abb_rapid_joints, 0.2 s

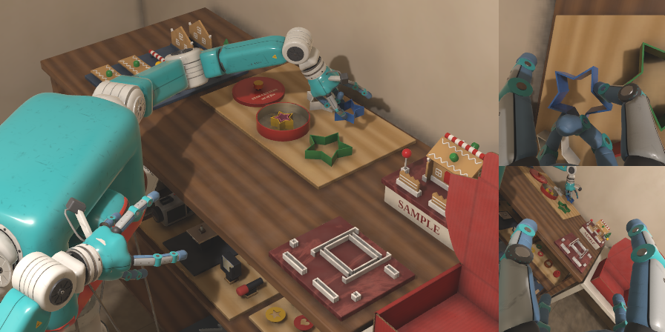R joints 29 74 16 141 117 -51 92, 310 -175 324, 32 91 -28, 94 -34 -5, 126, tips 0 -73 123, 72 0 123, 0 72 123, -72 0 123. L joints 3 75 17 89 -113 76 -77, 448 668 82, 51 16 -85, 30 -95 0, 40, tips 0 27 124, 73 0 123, 0 -26 124, 17 0 79. Torso joints 397. Camera 813 -1088 1204, -27 76 -59, 95 31 -3
T_ROB_R: MoveAbsJ [29.1,74.1,15.6,141.3,117.3,-51.4,92.3], vmax, fine, tool0;
T_ROB_R: g_MoveTo 126.1;
T_ROB_R: Set_thumb [0.0,-72.6,123.2];
T_ROB_R: Set_index [72.4,0.0,123.3];
T_ROB_R: Set_middle [0.0,72.4,123.3];
T_ROB_R: Set_ring [-72.4,0.0,123.3];
T_ROB_L: MoveAbsJ [3.5,75.4,17.2,89.3,-112.5,75.8,-76.9], vmax, fine, tool0;
T_ROB_L: g_MoveTo 40.0;
T_ROB_L: Set_thumb [0.0,27.5,123.7];
T_ROB_L: Set_index [72.8,0.0,123.1];
T_ROB_L: Set_middle [0.0,-26.0,123.6];
T_ROB_L: Set_ring [17.1,0.0,78.8];
Set_torso [396.7];

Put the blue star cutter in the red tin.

T_ROB_R: MoveAbsJ [29.1,74.1,15.7,141.3,117.3,-51.4,92.4], vmax, fine, tool0;
T_ROB_L: MoveAbsJ [-5.6,74.5,24.5,98.8,-117.2,79.3,-63.3], vmax, fine, tool0;
T_ROB_L: g_MoveTo 25.4;
T_ROB_L: Set_thumb [0.0,19.0,120.9];
T_ROB_L: Set_middle [0.0,-14.3,119.6];
T_ROB_L: Set_ring [17.1,0.0,79.2];
